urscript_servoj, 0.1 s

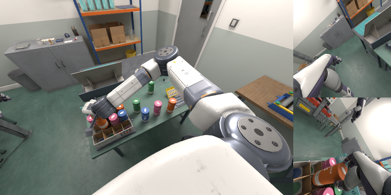R joints 90 20 -109 113 30 -62 70, 514 48 248, 30 -8 -95, 72 67 17, 36, tips 15 11 124, 15 79 126, 6 45 62, -10 43 56, -22 42 51. L joints 85 51 -78 68 -107 61 -162, 713 396 349, 0 0 -100, -100 0 0, 96, tips 15 12 123, 21 -106 124, 4 -106 125, -13 -107 122, -28 -104 102. Torso joints 827. Base. Camera 117 -41 735, 55 -35 -76, -53 -85 0
servoj([1.5675, 0.3452, -1.9094, 1.9794, 0.5172, -1.0808, 1.2137]) # right
rq_move(160) # right
set_thumb([0.015, 0.011, 0.124]) # right
set_index([0.015, 0.079, 0.126]) # right
set_middle([0.006, 0.045, 0.062]) # right
set_ring([-0.010, 0.043, 0.056]) # right
set_little([-0.022, 0.042, 0.051]) # right
servoj([1.4824, 0.8976, -1.3602, 1.1862, -1.8659, 1.0619, -2.8250]) # left
rq_move(0) # left
set_thumb([0.015, 0.012, 0.123]) # left
set_index([0.021, -0.106, 0.124]) # left
set_middle([0.004, -0.106, 0.125]) # left
set_ring([-0.013, -0.107, 0.122]) # left
set_little([-0.028, -0.104, 0.102]) # left
set_torso([0.827])
set_base([0.000, 0.000, 0.0000])

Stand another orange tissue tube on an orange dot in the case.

servoj([1.5505, 0.3480, -1.9147, 1.9686, 0.4958, -1.0700, 1.2143]) # right
rq_move(201) # right
set_thumb([0.015, 0.024, 0.124]) # right
set_index([0.016, 0.068, 0.124]) # right
set_middle([0.006, 0.044, 0.063]) # right
servoj([1.4816, 0.8989, -1.3596, 1.1859, -1.8644, 1.0611, -2.8266]) # left
